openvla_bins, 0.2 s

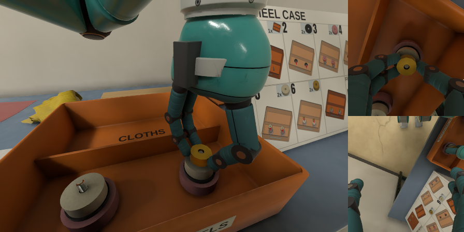R 189 -113 -86, 0 87 50, -71 -35 61, 126, tips 0 -75 146, 12 74 147, -12 74 147. L 37 47 179, 1 84 54, 65 40 -64, 22, tips 0 23 145, 12 -16 147, -12 -16 146. Base. Head 45 30. Camera 201, 0 -87 -50

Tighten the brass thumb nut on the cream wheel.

128 128 128 128 128 128 255 128 128 128 128 128 128 128 128 128 128 128 128 129 180 161 15 128 128 128 128 128 128 128 128 128 128 128 128 128 128
